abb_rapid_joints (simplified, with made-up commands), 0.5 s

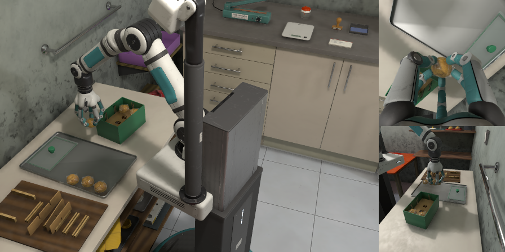R joints -1 29 101 3 53 10, 593 21 166, -4 4 -100, 98 -19 -5, 42, tips 0 -29 147, 27 -9 146, 18 24 147, -17 23 146, -27 -9 146. Torso joints 648. Base. Camera -548 920 1223, 45 -65 -62, -82 -57 0
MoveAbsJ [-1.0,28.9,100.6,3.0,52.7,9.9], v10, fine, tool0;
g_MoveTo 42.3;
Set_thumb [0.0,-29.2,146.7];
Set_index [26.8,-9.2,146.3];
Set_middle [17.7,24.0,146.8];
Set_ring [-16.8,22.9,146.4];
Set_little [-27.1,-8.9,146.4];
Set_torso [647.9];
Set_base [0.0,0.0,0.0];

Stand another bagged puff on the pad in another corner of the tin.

MoveAbsJ [11.8,31.3,96.8,3.9,57.3,-8.6], v300, fine, tool0;
g_MoveTo 27.3;
Set_thumb [0.0,-26.7,146.0];
Set_index [24.8,-8.8,145.7];
Set_middle [15.1,20.9,145.3];
Set_ring [-15.3,20.9,145.3];
Set_little [-23.2,-7.1,145.4];
Set_base [-0.1,-0.1,0.0];
